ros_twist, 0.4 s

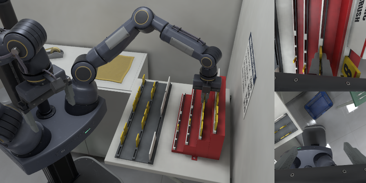R 377 -146 476, 0 0 -100, 0 -100 0, 110. L 533 450 156, 0 0 -100, 91 42 0, 4. Base. Camera 886 -371 978, -50 56 -66, 77 63 -6

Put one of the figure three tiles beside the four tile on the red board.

right_twist: {linear: {x: 0.000, y: 0.000, z: 0.000}, angular: {x: 0.00, y: 0.00, z: 0.00}}
right_gripper: {position: 0.110}
left_twist: {linear: {x: 0.002, y: 0.001, z: 0.000}, angular: {x: 0.00, y: 0.00, z: 0.00}}
left_gripper: {position: 0.034}
cmd_vel: {linear: {x: 0.000, y: 0.000}, angular: {z: 0.000}}
